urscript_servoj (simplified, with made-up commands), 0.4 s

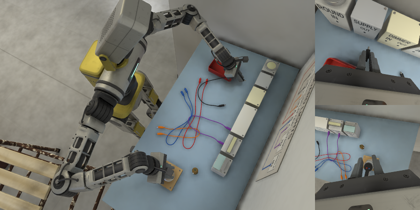R joints 123 91 -112 129 -94 74 24, 391 -332 268, 44 12 -89, 26 -97 0, 27. L joints 48 55 -66 96 -138 55 46, 548 293 66, 57 -1 -82, -2 -100 0, 11. Torso joints 472. Base. Camera 525 -426 1274, -27 32 -91, 92 37 -14
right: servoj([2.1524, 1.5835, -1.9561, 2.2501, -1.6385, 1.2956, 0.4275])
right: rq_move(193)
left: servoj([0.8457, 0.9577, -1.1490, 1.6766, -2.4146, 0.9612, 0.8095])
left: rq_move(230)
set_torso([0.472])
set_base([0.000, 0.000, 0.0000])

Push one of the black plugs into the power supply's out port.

left: servoj([0.8899, 0.9335, -1.1646, 1.4529, -2.2004, 0.7963, 0.4470])
left: rq_move(255)
